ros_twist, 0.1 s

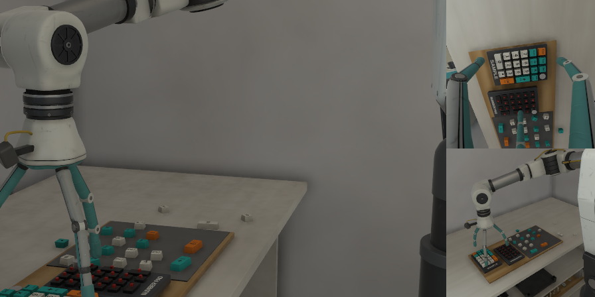R 517 101 65, 1 1 -100, 75 -66 0, 175, tips 0 -96 200, 83 48 200, -83 48 200. Base. Camera 138 891 399, 20 -96 -20, -98 -20 1

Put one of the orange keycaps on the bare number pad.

twist: {linear: {x: -0.077, y: -0.196, z: -0.007}, angular: {x: -0.04, y: 0.00, z: 0.01}}
gripper: {position: 0.159}
thumb: {thumb_x: 0.000, thumb_y: 0.041, thumb_z: 0.000}
index: {index_x: -0.030, index_y: -0.018, index_z: 0.001}
middle: {middle_x: 0.031, middle_y: -0.018, middle_z: 0.001}
cmd_vel: {linear: {x: 0.000, y: 0.000}, angular: {z: 0.00}}
